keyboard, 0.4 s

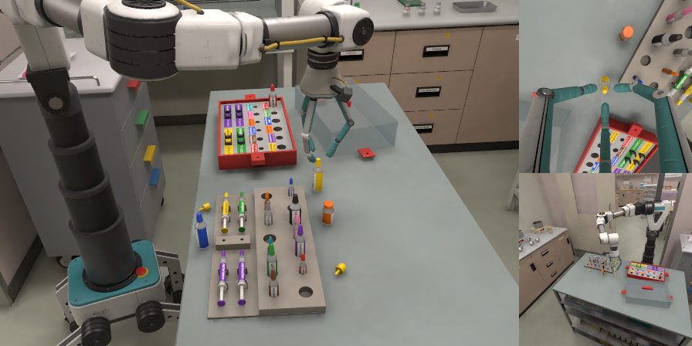R 109 526 837, 0 100 0, -100 0 5, 34, tips 0 -24 199, 20 12 199, -21 11 200. Base. Camera 629, -2 57 82, 100 4 0

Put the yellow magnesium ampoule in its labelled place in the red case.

> d1 f20 w1 x1
